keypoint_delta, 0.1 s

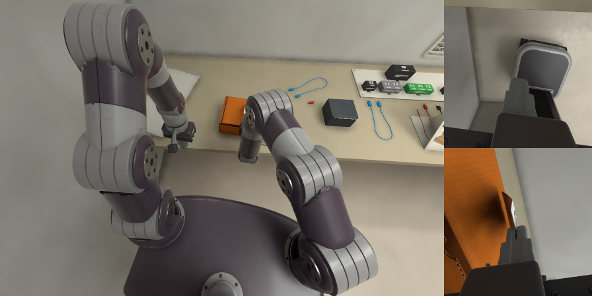R 131 697 541, 17 25 95, 6 -97 24, 0. L -137 649 368, 0 100 -1, 98 0 -22, 0. Base. Camera 830, 0 88 48, 100 0 0

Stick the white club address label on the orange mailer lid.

R500510500501495501500504499 L509502514498500501499499505 B500500500
